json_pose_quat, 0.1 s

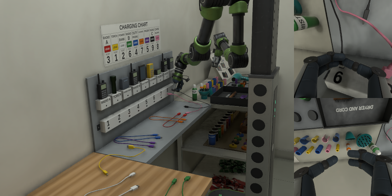R 307 -539 218, 22 0 -97, 0 100 0, 21, tips 0 -20 130, 12 18 131, -12 18 131. L 485 -222 100, 19 -29 -94, 15 95 -26, 0, tips 0 7 126, 12 -4 128, -12 -16 135. Base. Camera -357 1669 646, 48 -83 -27, -87 -48 -6
{"right": {"position": [0.307, -0.539, 0.218], "rotation": [0.113, -0.001, 0.994, 0.001], "gripper": 0.021, "thumb": [0.000, -0.020, 0.130], "index": [0.012, 0.018, 0.131], "middle": [-0.012, 0.018, 0.131]}, "left": {"position": [0.485, -0.222, 0.100], "rotation": [0.106, 0.062, 0.983, -0.139], "gripper": 0.000, "thumb": [0.000, 0.007, 0.126], "index": [0.012, -0.004, 0.128], "middle": [-0.012, -0.016, 0.135]}, "base": [0.000, 0.000, 0.000]}

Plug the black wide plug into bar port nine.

{"right": {"thumb": [0.000, -0.021, 0.130], "index": [0.012, 0.019, 0.131], "middle": [-0.012, 0.019, 0.131]}, "left": {"position": [0.488, -0.223, 0.098], "thumb": [0.000, 0.001, 0.123], "index": [0.012, -0.003, 0.128], "middle": [-0.012, -0.001, 0.126]}}
